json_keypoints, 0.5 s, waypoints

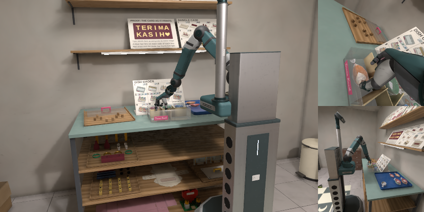R 455 357 78, -1 4 -100, 78 62 1, 44, tips 15 6 124, 15 88 125, 6 44 74. Base. Camera -1102 785 466, 94 -25 -22, -26 -96 -3
{"arm": {"points": [456.3, 352.2, 198.2, 429.4, 337.1, 77.9, 479.8, 377.1, 78.8], "thumb": [14.8, 6.2, 124.3], "index": [14.7, 87.5, 125.4], "middle": [6.1, 43.6, 73.7]}, "base": [0.0, 0.0, 0.000]}

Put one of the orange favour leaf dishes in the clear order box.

{"arm": {"points": [456.7, 352.0, 234.7, 429.5, 336.6, 114.4, 480.1, 376.7, 115.1], "thumb": [14.7, 6.4, 124.3], "index": [14.8, 87.4, 125.4], "middle": [6.1, 43.6, 73.4]}, "base": [0.2, 0.0, 0.000]}
